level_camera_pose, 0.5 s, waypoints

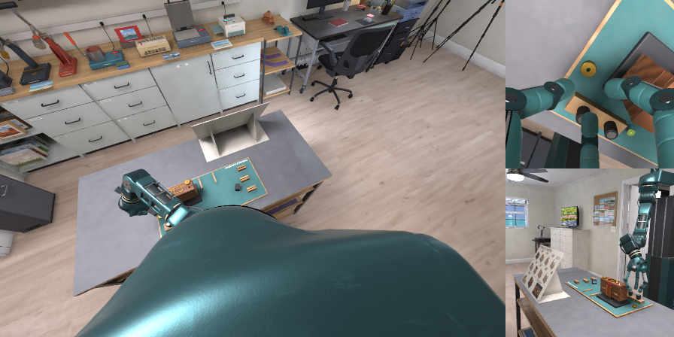R -453 744 213, -1 100 1, 87 1 50, 36, tips 0 -26 153, 22 13 152, -23 13 153. Base. Camera 858, 0 87 50, 100 0 0
R387686303499600501587501550036t500500500i500500500m500500500 B500500500

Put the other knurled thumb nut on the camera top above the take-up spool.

R387705303500600500586500552035
